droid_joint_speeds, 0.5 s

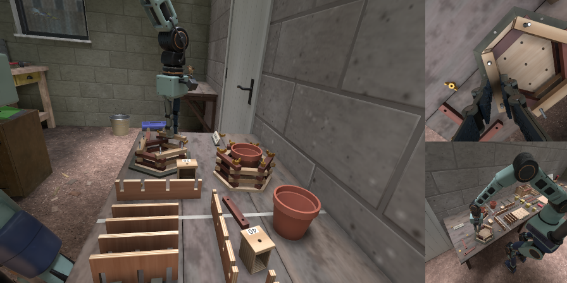R joints -61 55 -13 91 18 36 69, 359 427 86, 0 0 -100, -50 -87 0, 16. Torso joints 364. Base. Camera 379 -252 334, 16 91 -38, 99 -14 8

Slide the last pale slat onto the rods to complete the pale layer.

[0.01, 0.04, 0.01, -0.01, 0.01, -0.03, -0.01, 0.94, 0.000, 0.000, 0.000, 0.000]
